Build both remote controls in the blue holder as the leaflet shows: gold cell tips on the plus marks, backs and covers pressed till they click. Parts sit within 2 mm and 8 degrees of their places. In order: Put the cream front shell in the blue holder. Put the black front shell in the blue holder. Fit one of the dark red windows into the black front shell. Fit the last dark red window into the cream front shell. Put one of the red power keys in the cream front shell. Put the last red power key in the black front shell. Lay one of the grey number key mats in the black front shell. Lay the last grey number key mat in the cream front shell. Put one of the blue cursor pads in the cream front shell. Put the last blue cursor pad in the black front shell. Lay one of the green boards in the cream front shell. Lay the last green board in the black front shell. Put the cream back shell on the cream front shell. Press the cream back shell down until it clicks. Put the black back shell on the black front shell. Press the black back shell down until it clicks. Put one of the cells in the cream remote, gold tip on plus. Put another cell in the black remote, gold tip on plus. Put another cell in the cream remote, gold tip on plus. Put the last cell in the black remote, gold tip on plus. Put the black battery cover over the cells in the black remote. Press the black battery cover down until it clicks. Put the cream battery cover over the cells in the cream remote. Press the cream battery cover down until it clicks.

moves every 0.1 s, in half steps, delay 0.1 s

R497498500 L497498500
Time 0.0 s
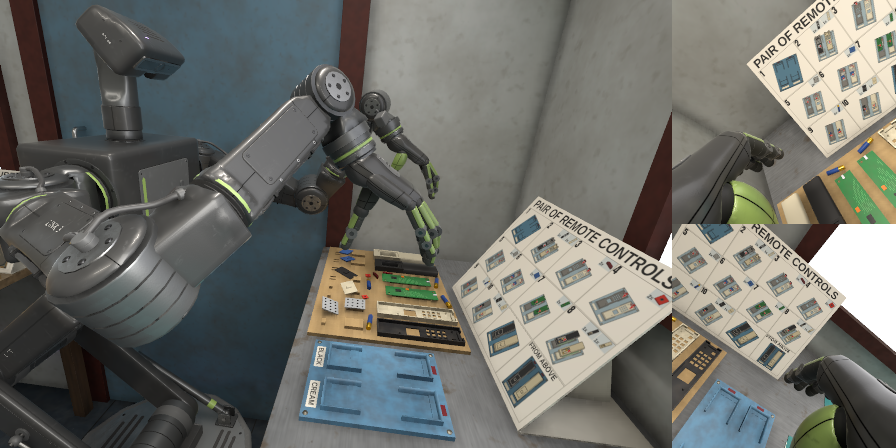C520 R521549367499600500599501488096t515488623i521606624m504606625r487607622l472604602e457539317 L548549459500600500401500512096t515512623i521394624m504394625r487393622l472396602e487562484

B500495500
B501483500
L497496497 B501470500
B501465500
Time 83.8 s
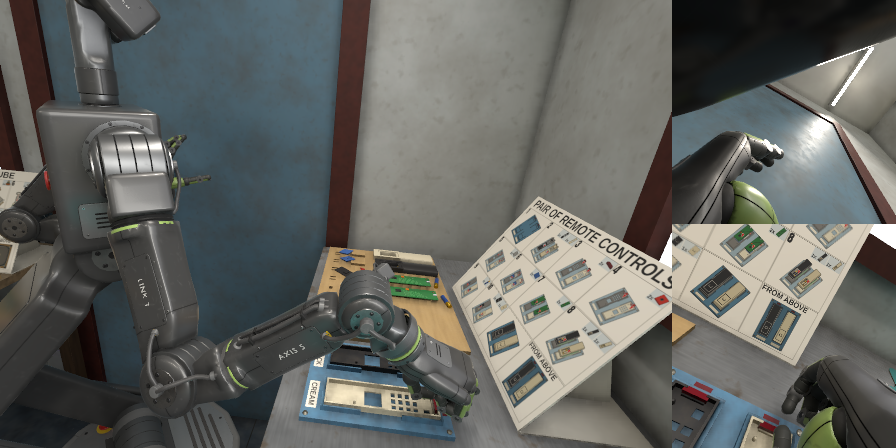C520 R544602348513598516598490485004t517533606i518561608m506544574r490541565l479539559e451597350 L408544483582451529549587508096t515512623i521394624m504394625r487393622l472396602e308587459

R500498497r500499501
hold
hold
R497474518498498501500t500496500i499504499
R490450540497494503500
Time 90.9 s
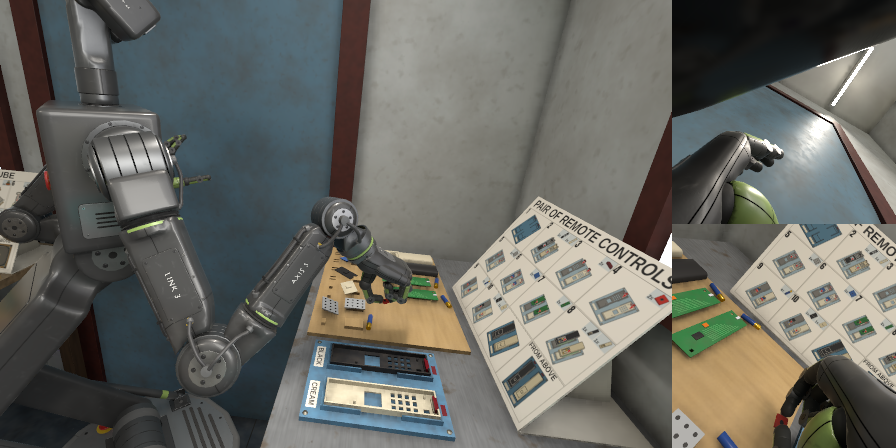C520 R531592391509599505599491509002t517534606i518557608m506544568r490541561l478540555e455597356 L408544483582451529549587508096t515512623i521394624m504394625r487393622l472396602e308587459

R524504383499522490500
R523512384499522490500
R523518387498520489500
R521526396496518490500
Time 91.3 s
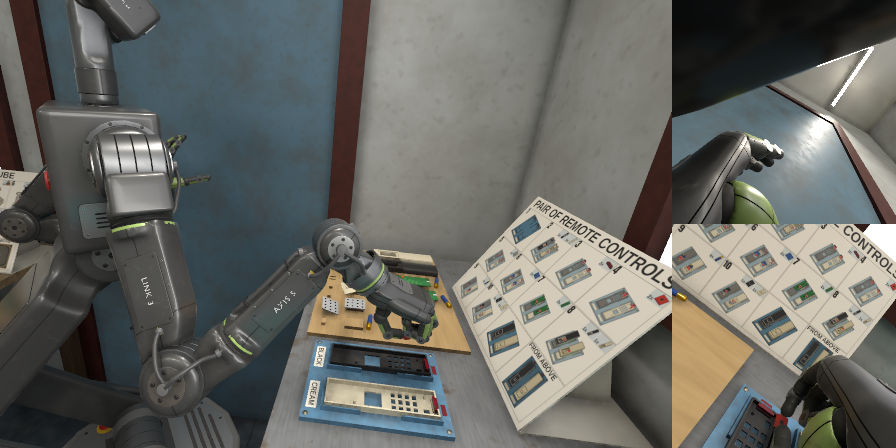C520 R537594365517599503598483493002t517534606i518557608m506544568r490541561l478540555e447597349 L408544483582451529549587508096t515512623i521394624m504394625r487393622l472396602e308587459

R520536411498516491500
R515542439498512494500
R506542471
R502530493499502498500
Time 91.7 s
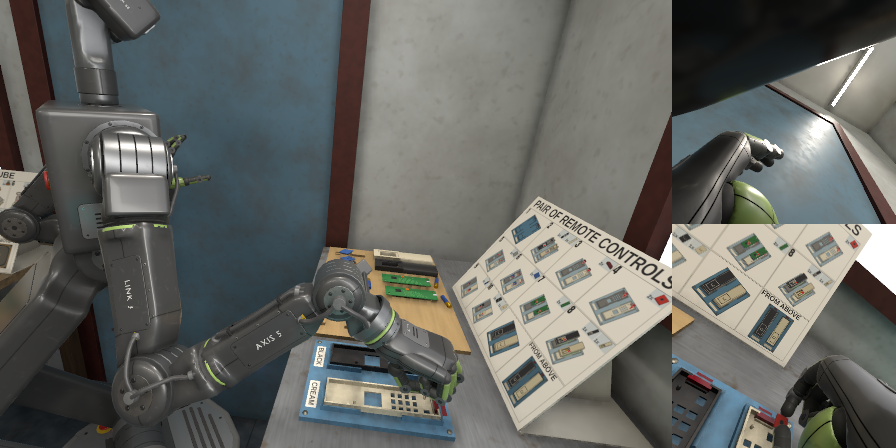C520 R541602347522598500596478484002t517534606i518557608m506544568r490541561l478540555e442599348 L408544483582451529549587508096t515512623i521394624m504394625r487393622l472396602e308587459

R501514502
hold
hold
Ri501497498
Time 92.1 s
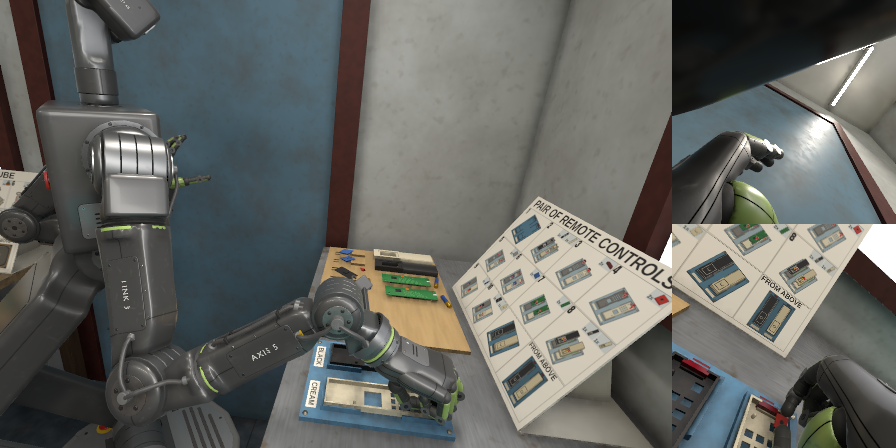C520 R541605347523597500596478483002t517534606i518557608m506544568r490541561l478540555e441599349 L408544483582451529549587508096t515512623i521394624m504394625r487393622l472396602e308587459

hold
hold
R501498504
hold
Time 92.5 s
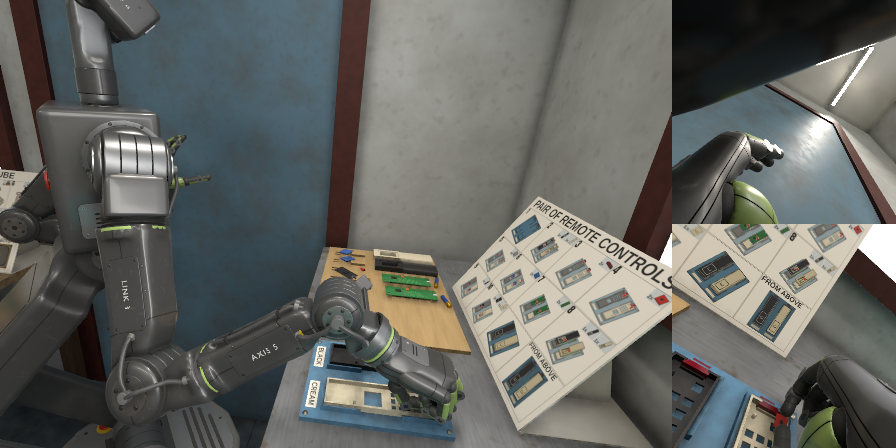C520 R541605347523597500596478483002t517534606i519557608m506544568r490541561l478540555e441599349 L408544483582451529549587508096t515512623i521394624m504394625r487393622l472396602e308587459

R500498503
R500498503
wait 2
R498502501501502502500
R498506501
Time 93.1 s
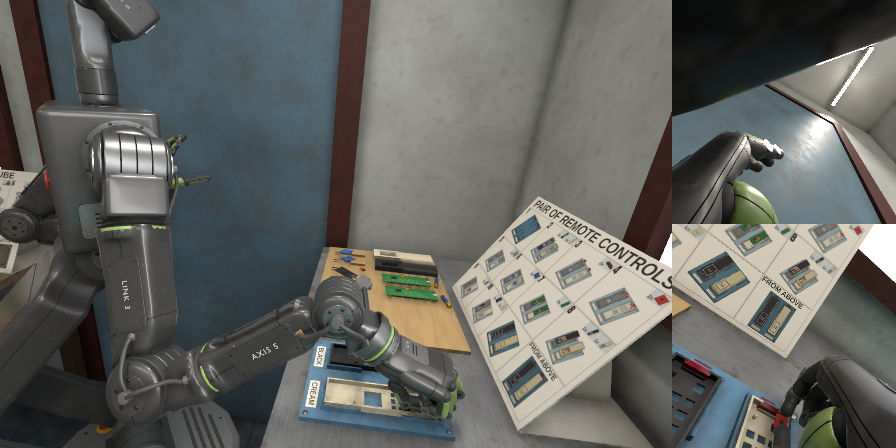C520 R540605347522597500596478483002t517534606i519557608m506544568r490541561l478540555e441599349 L408544483582451529549587508096t515512623i521394624m504394625r487393622l472396602e308587459

R498506501501500502500
R500504503
hold
hold
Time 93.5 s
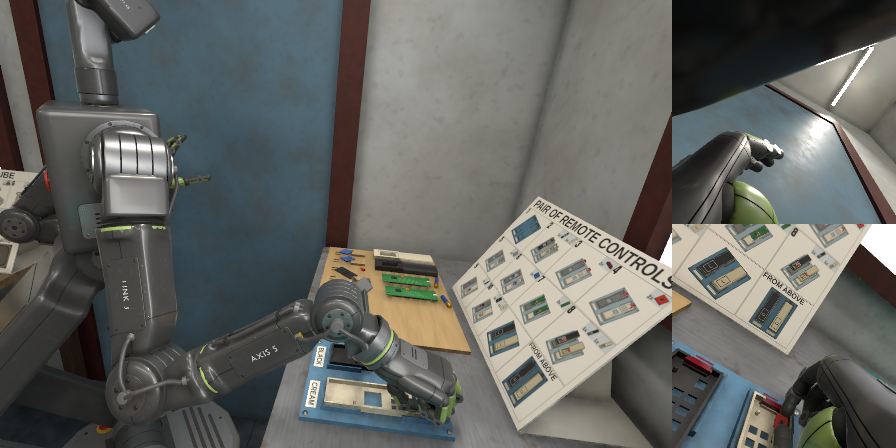C520 R540606347522598501596479482002t517534606i519557608m506544568r490541561l478540555e440599349 L408544483582451529549587508096t515512623i521394624m504394625r487393622l472396602e308587459

hold
Rt500501500i500499499
Rt499500500i500499500
Rt500498500i500502500
Rt500495500i500505500
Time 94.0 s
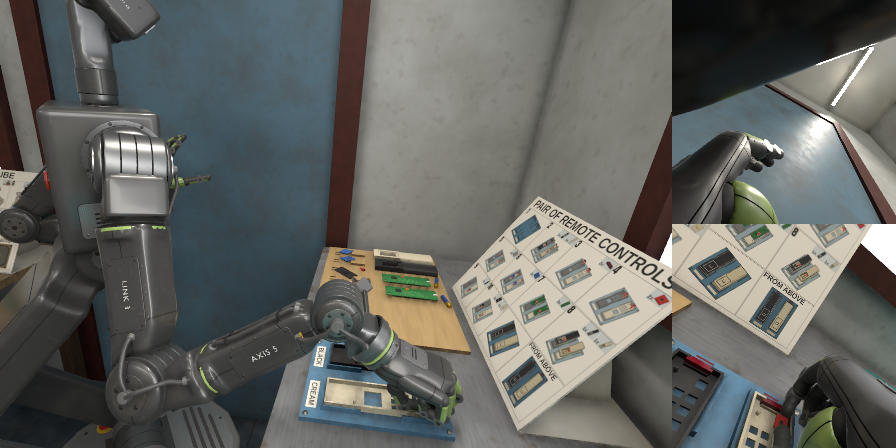C520 R540606347522598501596479482002t517533607i519557608m506544568r490541561l478540555e440599349 L408544483582451529549587508096t515512623i521394624m504394625r487393622l472396602e308587459

Rt500496500i499506500m500500501r500500501l500500501
Rt500499500m500500503r500500502l500500502
Rm500500504
Rm500500504r500500502l500500502
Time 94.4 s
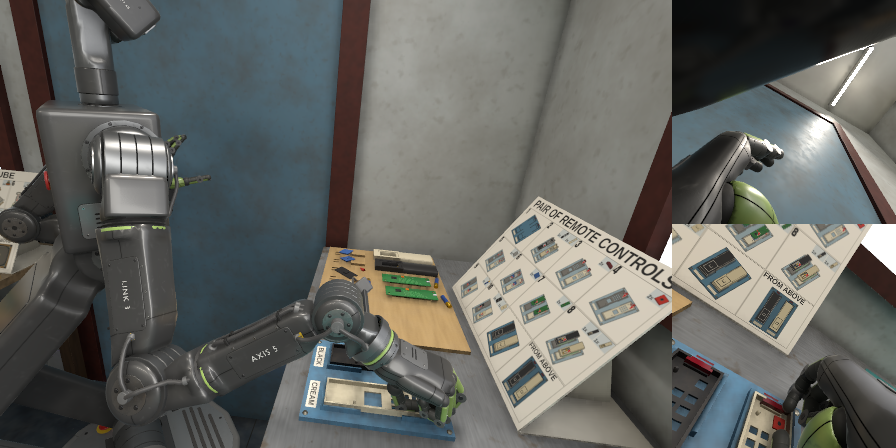C520 R540606347522598501596479482008t517530607i518563608m506544571r490541562l478540557e440599349 L408544483582451529549587508096t515512623i521394624m504394625r487393622l472396602e308587459

R500496503m500500503r500500502
R500494503r500500502
R500486500r500500502l501500501
R499476496
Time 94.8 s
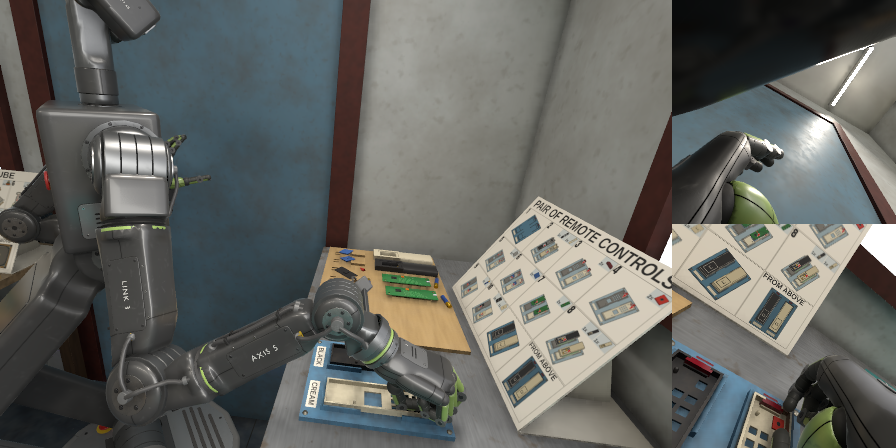C520 R540605347522598500596479482008t517530606i518564608m506543574r490541565l478540558e441599349 L408544483582451529549587508096t515512623i521394624m504394625r487393622l472396602e308587459

R499474490r500499501l500499501
R498480486r500499501l500499501
R498488486
hold
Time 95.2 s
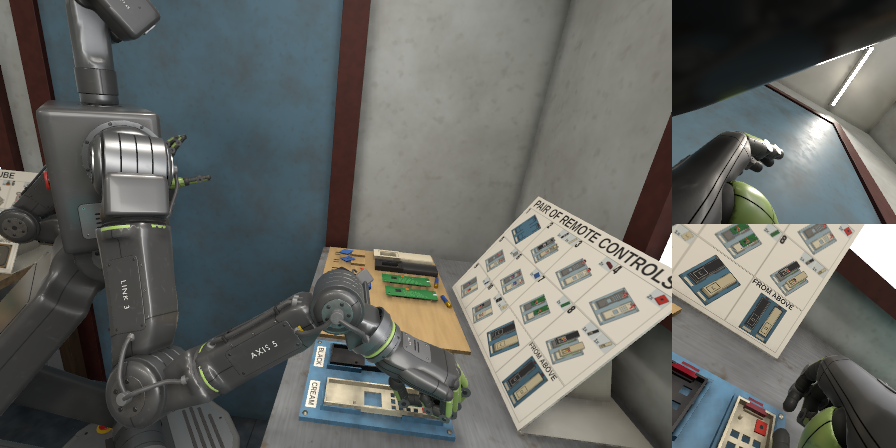C520 R540601344522598500596479483008t517530606i518564608m506543574r490540566l478539559e442598346 L408544483582451529549587508096t515512623i521394624m504394625r487393622l472396602e308587459

hold
hold
R499476517500496500500t501499500i500501500
R496456538500488503500
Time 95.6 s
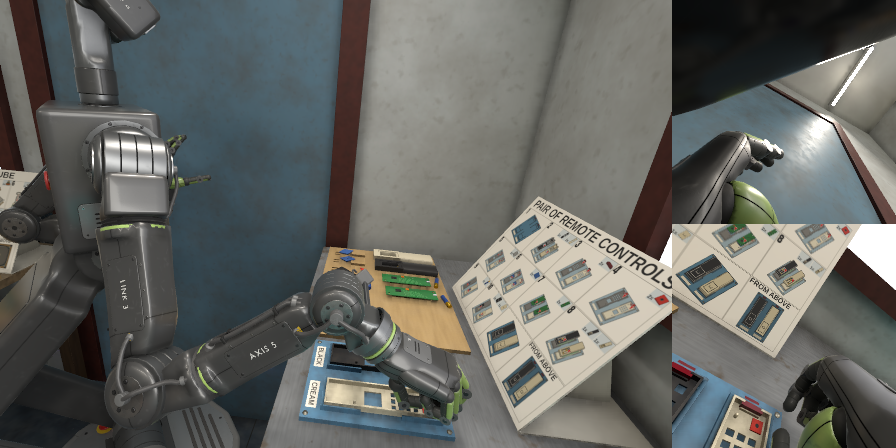C520 R540599345522598501596479484008t517530606i518564608m506543574r490540566l478539559e442597346 L408544483582451529549587508096t515512623i521394624m504394625r487393622l472396602e308587459

R494456578498476504500t500499500
R492468611500466506500
R489480627498462507500
R489488630498460507500
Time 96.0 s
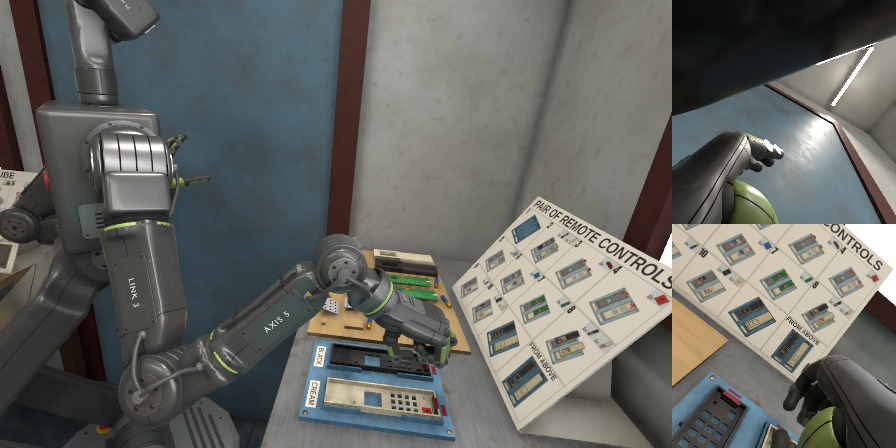C520 R538592366517598504598483506010t517529606i518565608m506544574r490540566l478539559e449595346 L408544483582451529549587508096t515512623i521394624m504394625r487393622l472396602e308587459

R490492631498458507500
R490494631498460507500
R489496630497460508500
R487500631498458507500
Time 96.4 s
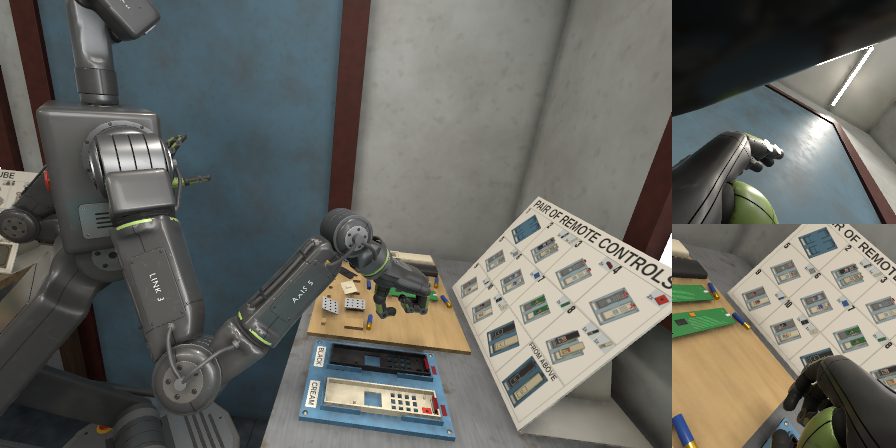C520 R535591394510599506593488536010t517529606i518565608m506544574r490540566l478539559e459593351 L408544483582451529549587508096t515512623i521394624m504394625r487393622l472396602e308587459

R490502631497460505500
R490504634497460505500e550494563
R490506634497460505500e547492571
R489510632497460505500e544490574
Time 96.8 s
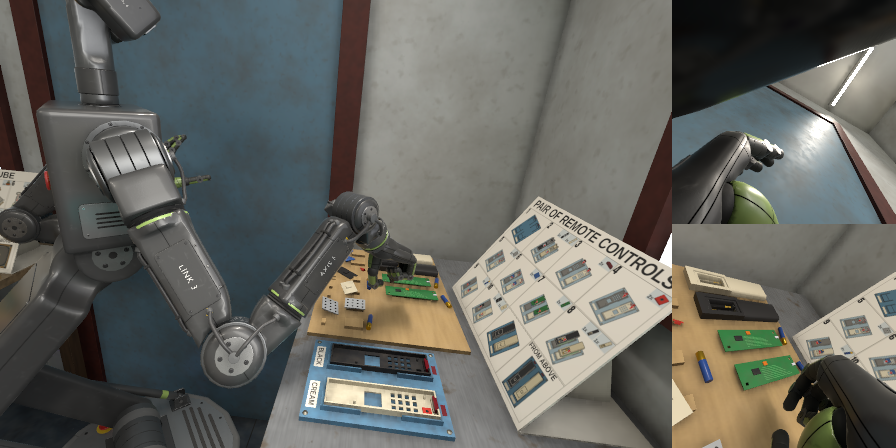C520 R532592422504600505578494562010t517529606i518565608m506544574r490540566l478539559e470591363 L408544483582451529549587508096t515512623i521394624m504394625r487393622l472396602e308587459

R489514632495458504500e539488578
R488518628495460504500
R490520616495466504500
R492526597496470501500
